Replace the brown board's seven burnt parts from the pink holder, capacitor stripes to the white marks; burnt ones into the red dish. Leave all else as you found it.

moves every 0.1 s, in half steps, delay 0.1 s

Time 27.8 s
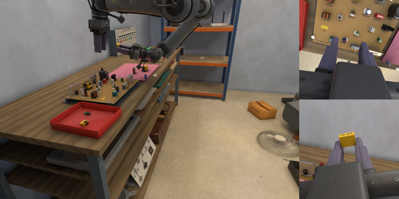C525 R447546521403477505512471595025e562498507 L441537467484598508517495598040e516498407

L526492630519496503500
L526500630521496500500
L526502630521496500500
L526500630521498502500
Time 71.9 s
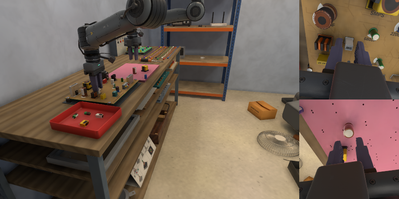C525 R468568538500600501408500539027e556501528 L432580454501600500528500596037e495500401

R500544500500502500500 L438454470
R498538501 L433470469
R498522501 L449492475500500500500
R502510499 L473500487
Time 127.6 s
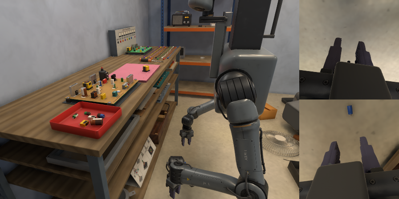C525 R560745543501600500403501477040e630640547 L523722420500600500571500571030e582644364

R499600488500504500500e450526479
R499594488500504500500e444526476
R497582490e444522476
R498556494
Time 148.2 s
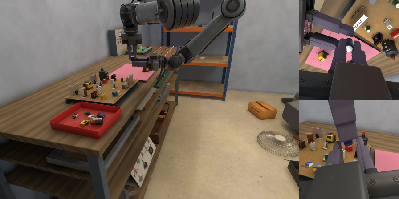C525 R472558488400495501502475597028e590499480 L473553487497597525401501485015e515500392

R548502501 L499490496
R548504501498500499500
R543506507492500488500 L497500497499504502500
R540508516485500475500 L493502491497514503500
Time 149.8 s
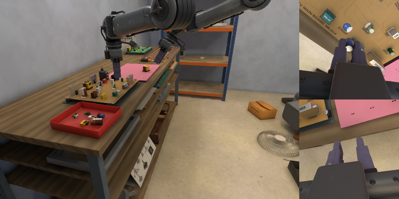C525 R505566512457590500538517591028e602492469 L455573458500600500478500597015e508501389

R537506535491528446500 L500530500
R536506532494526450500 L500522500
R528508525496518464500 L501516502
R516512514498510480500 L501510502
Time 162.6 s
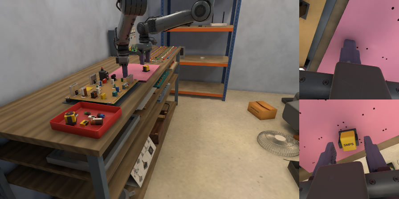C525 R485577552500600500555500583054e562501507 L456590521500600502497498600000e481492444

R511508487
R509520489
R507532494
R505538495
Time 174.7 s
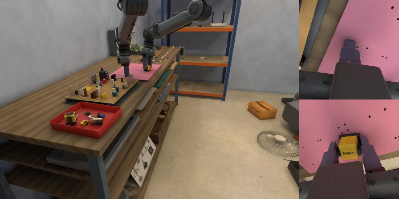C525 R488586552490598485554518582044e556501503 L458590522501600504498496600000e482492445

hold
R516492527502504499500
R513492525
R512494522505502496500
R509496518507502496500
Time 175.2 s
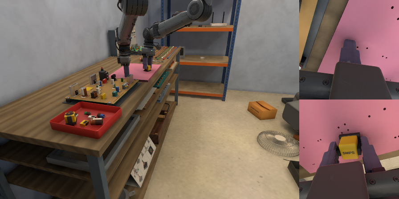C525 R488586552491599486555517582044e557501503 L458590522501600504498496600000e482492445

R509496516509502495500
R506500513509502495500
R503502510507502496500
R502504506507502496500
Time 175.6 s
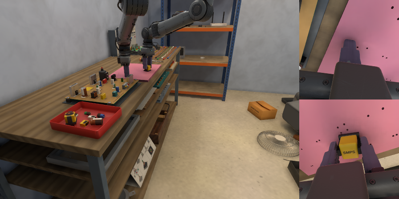C525 R488586553495600492555509583042e559501505 L458590522501600504498496600000e482492445

R499504504
R499506502502502499510
hold
hold
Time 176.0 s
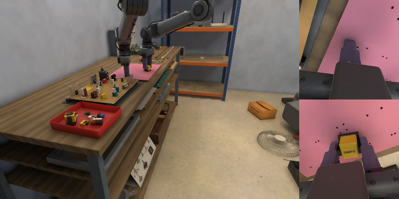C525 R488585553497600495555506583041e560501506 L458590522501600503498497600000e482492445

hold
R498506501500502500500
R506504500
hold
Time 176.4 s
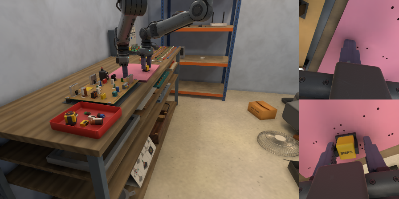C525 R487586553497600495555506583053e559501506 L456590521500600502497498600000e481492444

R511506503
R511510503
R513512503
R513512503501502498460
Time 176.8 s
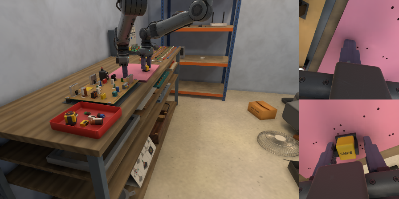C525 R486586552496600495555507583053e559501506 L456590521500600502497498600000e481492444

R513512503501502498460
R513508503501502498460
hold
R513506503
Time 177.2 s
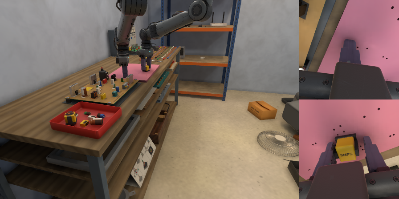C525 R486587552496600495556507583045e559501506 L456590521500600502497498600000e481492445

R517506510501502498460
R520506511501502498490
R520506511501502498490
R520506511501502498490
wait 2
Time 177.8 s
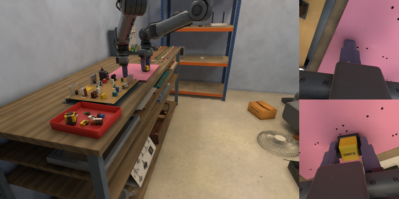C525 R486587551496600495555506583042e559501506 L456590521500600502497498600000e481492445

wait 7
R520506513498502501500
R523506514496502501500
R523504516494502502500
R526502520491502505500
R529500521491502505500
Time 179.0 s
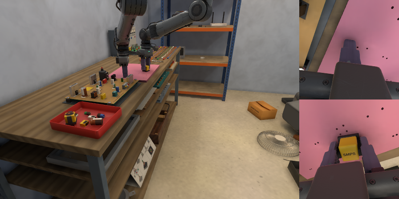C525 R486587551495600493555508583042e558501505 L456590521500600503497497600000e481492445

R526498520491502505500
R517498516489502505500
R517496516490502507500
R517494518490504507500
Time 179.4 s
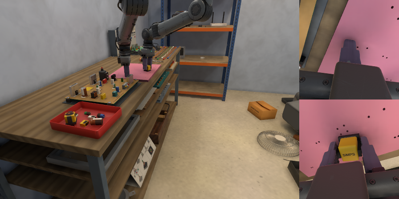C525 R488587553493599488555514583044e557501504 L458590523501600504498496600000e482492445

R520494519
hold
R520496519496504501500
hold
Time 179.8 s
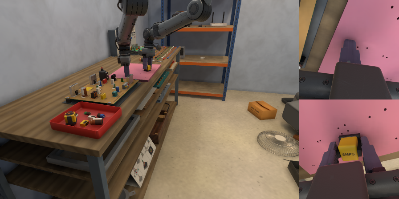C525 R488587553490598485554518582044e556501503 L458590523501600504498496600000e482492445

hold
R519494522
R519494524
hold
R519492524500504500500
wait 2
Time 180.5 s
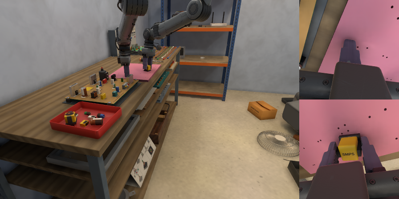C525 R488587553489598484554519582045e556501503 L458590523501600504498496600000e482492445

R522492525
R522492525501502498500
R522492527
R523490529501504498500
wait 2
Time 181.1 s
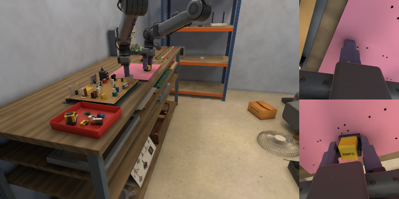C525 R488587553490598485554518582044e556501504 L458590523501600505498495600000e482492445

hold
R523490531
R526488532
hold
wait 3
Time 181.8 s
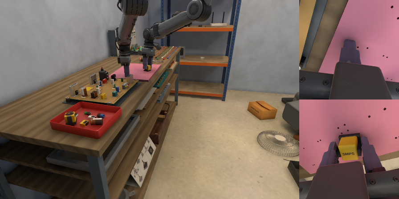C525 R488587553490598485554518582044e556501504 L458590523501600505499495600000e482492445

hold
R523490529503504497500
R520492528505504496500
R519494524507502494500
R516496520509502493500
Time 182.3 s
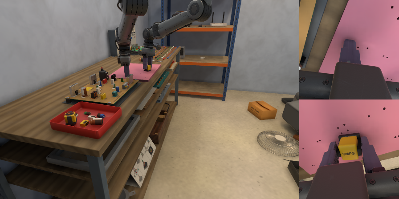C525 R488586553492599487555515583043e557501504 L458590523501600504499496600000e482492445

R513500515510504493500
R511502511510504493500
R509504510509502495500
R508506508507502496500
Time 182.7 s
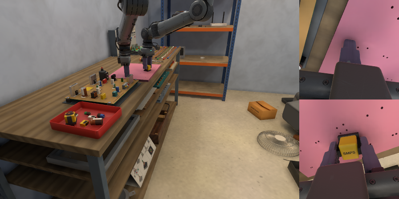C525 R489586553496600494555507583042e560501506 L458590523501600504499496600000e482492445

R508508506505502496510
hold
hold
hold
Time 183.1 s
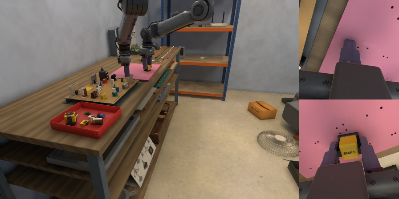C525 R489586553497600495555506583041e560501506 L458590523501600504499496600000e482492445

hold
R508506500501502498500
hold
R513510503
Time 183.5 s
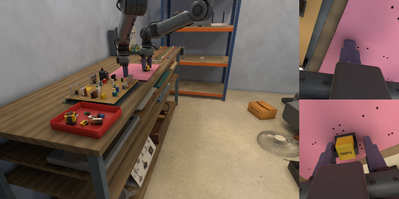C525 R487586554497600496556505583054e560501506 L457590522500600503498497600000e481492444

R513514503501502498460
R514512504501502498460
R514508504501502498460
hold
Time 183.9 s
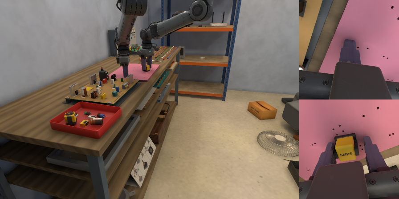C525 R487587552497600495555506583042e559501506 L457590522500600503498497600000e481492445

R520508513501502498460
R520508513501502498490
R520508513501502498490
R520508513501502498490
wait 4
R523508514499502498500
R523506516498502499500
R526506518494502502500
R527504522493504504500
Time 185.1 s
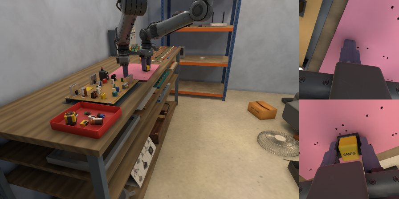C525 R487587552496600495555506583042e559501506 L457590522500600503498497600000e481492445

R529502523491504505500
R530500527491504505500
R528498525491504505500
R522496519491504505500
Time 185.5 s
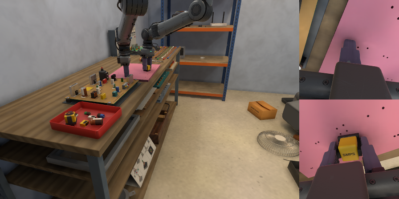C525 R489587554493599490555512583043e558501505 L459590523501600504498496600000e482492445

R522496519491504505500
R522496521
hold
R522496521496504501500
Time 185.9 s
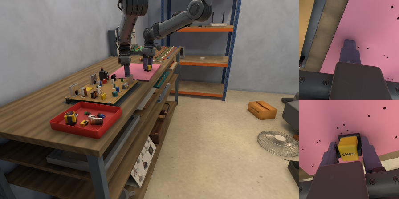C525 R489587554491599486554517582044e557501504 L459590523501600505499495600000e482492445

hold
hold
R523494523499504498500
R523494525
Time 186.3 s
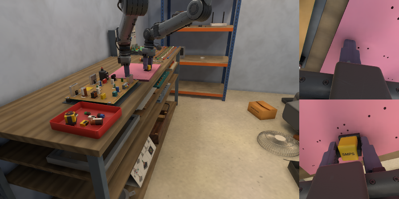C525 R489587554490598485554517582044e557501504 L459590523501600505499495600000e482492445

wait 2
R524492527
R524492527501504498500
R525492528
R525492530
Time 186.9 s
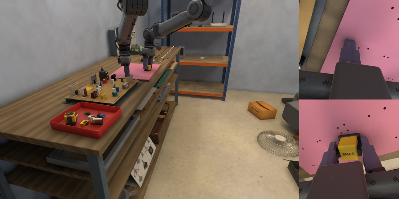C525 R489587554491599486554517582044e557501505 L458590523501600505499495600000e482492445

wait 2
R527490530
R528490532
R528490534
R529488536
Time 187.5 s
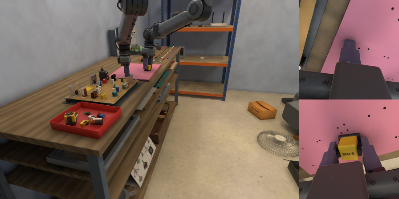C525 R489587554491599486554517583044e557501505 L458590523501600505499495600000e482492445

hold
hold
hold
R516490520502504499500
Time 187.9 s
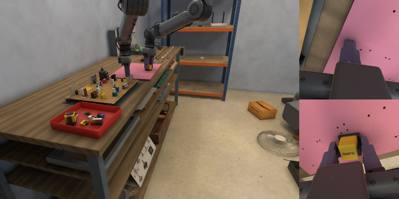C525 R490587556492599486554516582044e557501505 L459590523501600505499495600000e482492445

hold
R513492517505504496500
R511496516507504494500
R510498512507504494500
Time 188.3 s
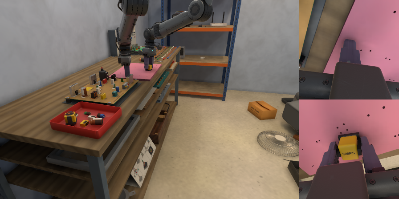C525 R490587556493599489555513583043e558501506 L459590523501600505499495600000e482492445

R507500509509504493500
R504504505509504493500
R502506501509504495500
R501508502507504496500
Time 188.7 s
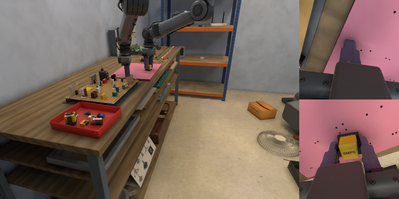C525 R491586556497600495555506583041e561501507 L459590523501600504499496600000e482492445

R502508499505504496510
hold
R504508501
hold
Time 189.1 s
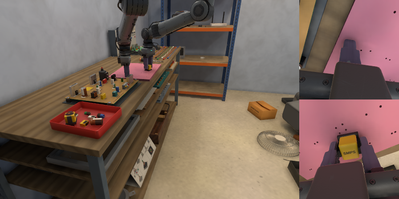C525 R490586556498600497556504583053e561501507 L457590522500600503498497600000e481492444

hold
R516510504
R516512504
R516512504
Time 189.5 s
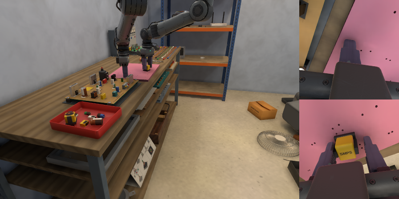C525 R488587555497600497556504583054e560501508 L456590521500600502498498600000e481492444

hold
hold
R516490506
R516472506501498498500
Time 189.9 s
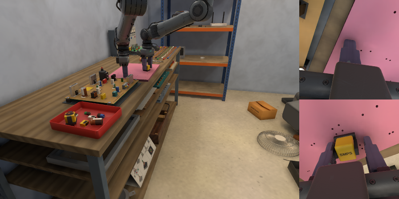C525 R488587555498600497556504583054e561501507 L456590521500600502498498600000e481492444

R514450506501480498500
R508436508502460499495
R506454507503438503500
R503488495503422503500
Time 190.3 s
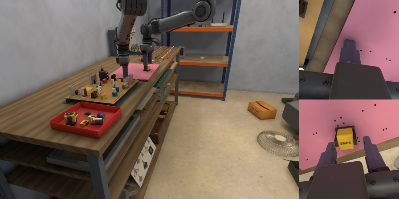C525 R490576557498600499537502593051e565502508 L456590521500600502498498600000e481492444

R502502491503416503500
R500500494503416503500
R500502494503418503500
R500502494503418503500
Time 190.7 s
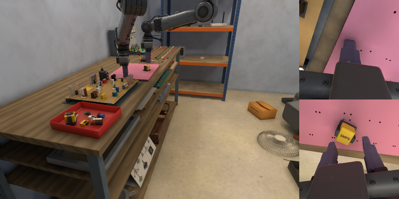C525 R490576556496600500473499596048e568502512 L456590521500600502498498600000e481492444

R500502492504418501500
R502504491504422501500
R502512493502440501500
R503520495501462502500
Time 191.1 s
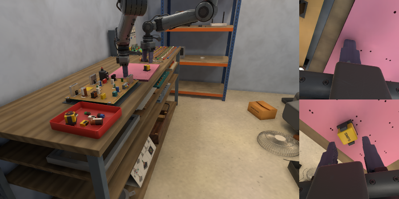C525 R489576556495600501423495564048e569501518 L456590521500600502498498600000e481492444

R502514493500480500500
hold
hold
hold
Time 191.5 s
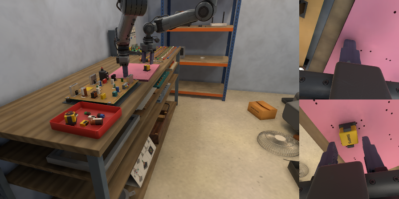C525 R489578556495600501415495553048e569501520 L456590521500600502498498600000e481492444

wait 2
R504504491
R505504488
R504504491
hold
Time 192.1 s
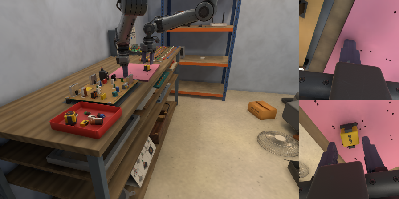C525 R489579555495600501415495553048e570501520 L456590521500600502498498600000e481492444

hold
R502510491501502502500
R500520492501504504500
R500536492
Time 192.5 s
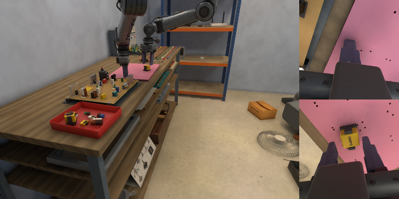C525 R489581555493600501416493554048e570501520 L456590521500600502498498600000e481492444

R498544494
R499536496
R501524496
hold
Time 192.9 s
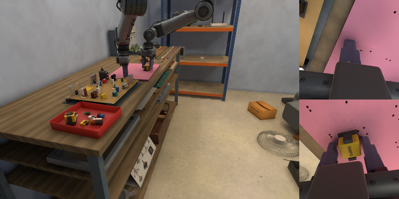C525 R488588555493600501416493555048e569500523 L456590521500600502498498600000e481492444

R503504495
hold
R503502495500500500460
R502502493500500500460
R504504493499500498460
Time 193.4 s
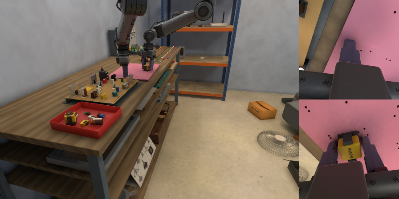C525 R488588555493600502417493555048e569500524 L456590521500600502498498600000e481492444

hold
R507504494500500500490
R507504494498500501490
R506504492499500502490
R506504492502500506500
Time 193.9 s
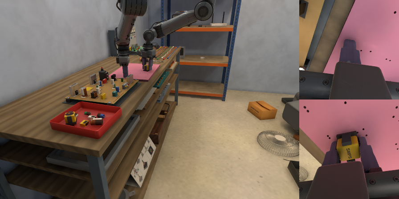C525 R488588555493600501416493554038e568500524 L456590521500600502498498600000e481492444

R506504492503500512500e526506489
R509504493505502517500
R509504493506502521500
R510502493506502523500
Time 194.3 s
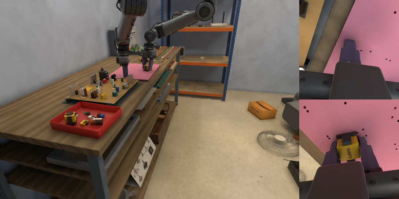C525 R488588555487599502417487554039e573501522 L456590521500600502498498600000e481492444

R510502493505502519500
R510502493504500513500
R508504492504500507500
hold
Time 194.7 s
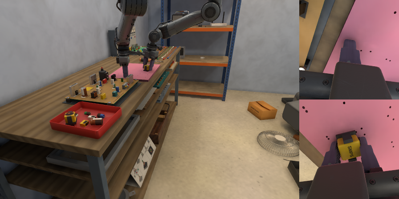C525 R488588555478597504418479554039e577501521 L456590521500600501499499600000e481492444

R509504493504500507500
hold
R509504493505502509500
hold
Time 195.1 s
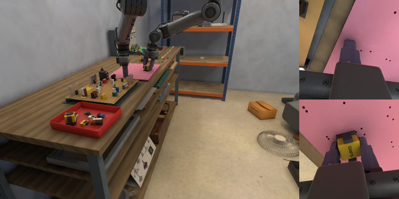C525 R488588555477597504419478554039e578501521 L456590521500600501499499600000e481492444

R509504493504500507500
hold
R509506493502502506500
hold
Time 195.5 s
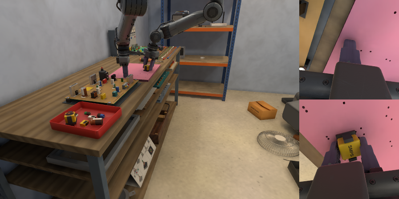C525 R488588555474596505419475553039e579501521 L456590521500600501499499600000e481492444

hold
R509504493502502506500
hold
hold
R509504493502502506517
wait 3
R507504494
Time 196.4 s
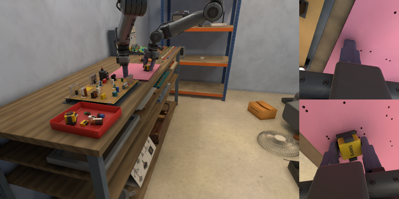C525 R488587555473596506420474554055e580501521 L456590521500600501499499600000e481492444

hold
hold
hold
L504530476
L501522483
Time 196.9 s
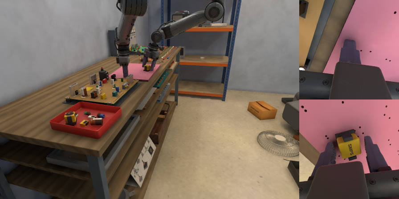C525 R488587555472596507420472554055e581501521 L456590521500600501499499600000e481492444

L501512487
L498500494
L497486497
L498468501
